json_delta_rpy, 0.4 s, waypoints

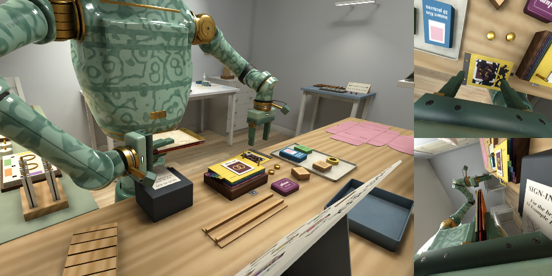R 317 -63 957, -22 98 -3, 0 -4 -100, 12. L 322 330 885, 0 1 -100, 4 -100 -1, 80. Base. Camera 834 -365 1212, -71 60 -36, 64 77 3

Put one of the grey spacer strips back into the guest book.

{"right": {"position": {"x": 0.0, "y": -0.1, "z": 0.4}, "rotation": {"roll": 0.2, "pitch": 0.1, "yaw": 0.0}, "grip": 0.00}, "left": {"position": {"x": -19.4, "y": 53.1, "z": -31.4}, "rotation": {"roll": 0.3, "pitch": -0.2, "yaw": 0.7}}, "base": {"forward": 0.1, "left": 0.0, "turn_left": 0.0}}
